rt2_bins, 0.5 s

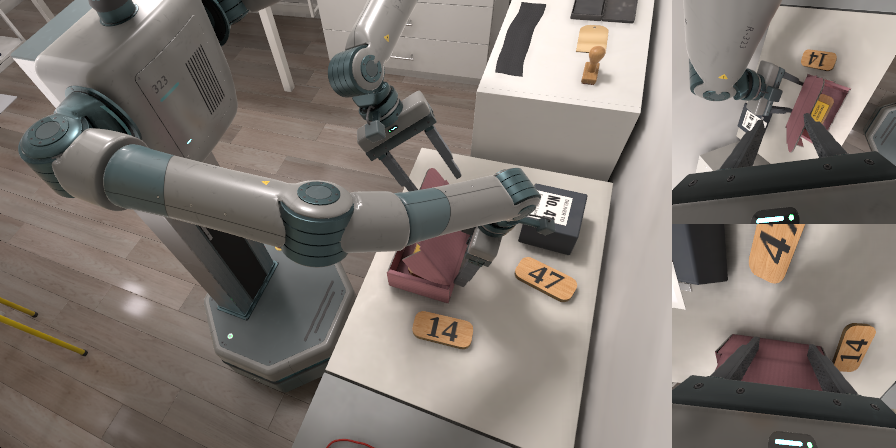R 677 3 51, -22 0 -97, -1 -100 0, 90. L 596 34 256, 50 -1 -87, -76 -49 -43, 73. Base. Camera 754 -502 930, -36 47 -81, 90 39 -17

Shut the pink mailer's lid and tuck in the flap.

0 128 128 128 128 128 128 75 114 128 113 128 128 128 109 128 128 128
